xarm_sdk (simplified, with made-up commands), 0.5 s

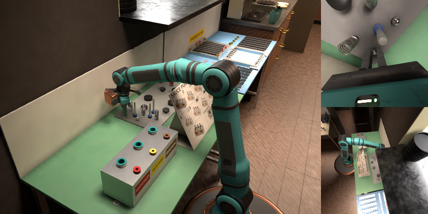R 745 -79 826, 0 0 -100, -72 70 0, 14. Base. Camera -27 892 1666, 41 -73 -54, -86 -51 3
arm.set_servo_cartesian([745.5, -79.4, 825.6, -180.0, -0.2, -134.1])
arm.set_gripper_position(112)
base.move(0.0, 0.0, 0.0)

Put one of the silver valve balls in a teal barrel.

arm.set_servo_cartesian([742.0, -76.1, 847.9, -180.0, 0.0, -134.4])
arm.set_gripper_position(0)
base.move(0.0, 0.2, 0.0)
